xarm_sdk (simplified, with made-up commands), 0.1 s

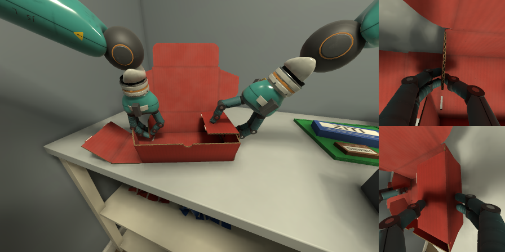R 516 -103 897, 32 53 -78, 4 -83 -55, 58, tips 0 -41 146, 12 33 146, -12 36 147. L 550 128 858, 31 1 -95, 4 -100 0, 0, tips 0 7 144, 12 -6 145, -12 -6 146. Base. Head 0 28. Camera 199 0 1065, 88 0 -47, 0 -100 0
right.set_servo_cartesian([515.9, -102.9, 897.4, -144.9, -16.8, -8.5])
right.set_gripper_position(391)
right.move_thumb(0.0, -40.6, 145.6)
right.move_index(11.5, 32.9, 146.5)
right.move_middle(-11.5, 36.1, 147.0)
left.set_servo_cartesian([550.4, 127.7, 858.1, 179.9, -17.8, 2.3])
left.set_gripper_position(0)
left.move_thumb(0.0, 7.3, 144.3)
left.move_index(11.5, -6.1, 145.4)
left.move_middle(-11.5, -6.3, 145.9)
base.move(0.0, 0.0, 0.0)
head.move(0.1, 27.9)

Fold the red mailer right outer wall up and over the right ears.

right.set_servo_cartesian([516.4, -102.8, 896.7, -145.0, -16.8, -8.5])
right.set_gripper_position(379)
right.move_thumb(0.0, -38.8, 145.9)
right.move_index(11.5, 32.7, 146.2)
right.move_middle(-11.5, 34.5, 146.9)
left.set_servo_cartesian([547.9, 127.8, 846.1, 179.9, -17.7, 2.3])
left.set_gripper_position(3)
left.move_thumb(0.0, -22.5, 124.5)
left.move_index(11.5, 16.5, 132.1)
left.move_middle(-11.5, 18.3, 131.6)
base.move(0.1, 0.0, 0.0)
